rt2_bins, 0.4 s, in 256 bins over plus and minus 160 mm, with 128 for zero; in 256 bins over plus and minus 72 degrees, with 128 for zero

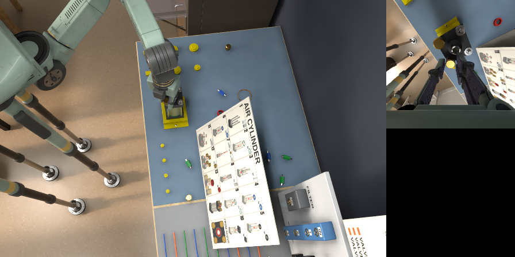R 460 -339 1003, -1 0 -100, 45 -89 0, 25. Base. Camera 224 -694 1938, 24 23 -95, 74 -68 2

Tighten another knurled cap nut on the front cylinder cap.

0 128 128 128 128 128 125 228 128 128 128
